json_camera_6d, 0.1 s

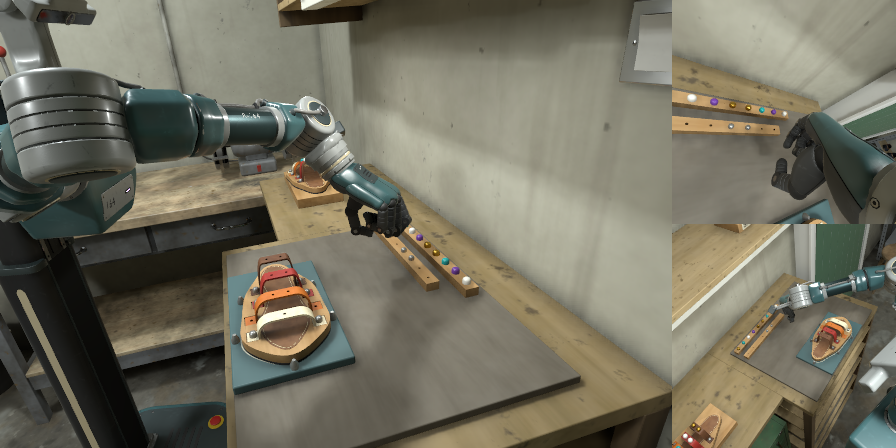R 73 26 689, 9 91 40, 95 4 -30, 8, tips 17 30 107, 18 62 108, 6 43 74, -10 40 66, -21 39 59. Base. Camera 415, -8 -91 -41
{"arm": {"position": [0.073, 0.026, 0.689], "rotation": [0.294, -0.407, 0.865, 0.952, 0.042, -0.304], "gripper": 0.008, "thumb": [0.017, 0.030, 0.107], "index": [0.018, 0.062, 0.108], "middle": [0.006, 0.043, 0.074], "ring": [-0.010, 0.040, 0.066], "little": [-0.021, 0.039, 0.059]}, "base": [0.000, 0.000, 0.000]}

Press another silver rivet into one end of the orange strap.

{"arm": {"position": [0.103, 0.023, 0.711], "rotation": [0.391, -0.407, 0.825, 0.916, 0.083, -0.393], "gripper": 0.006, "thumb": [0.017, 0.032, 0.106], "index": [0.018, 0.061, 0.107], "middle": [0.006, 0.043, 0.074], "ring": [-0.010, 0.040, 0.066], "little": [-0.021, 0.039, 0.060]}, "base": [0.000, 0.000, 0.000]}
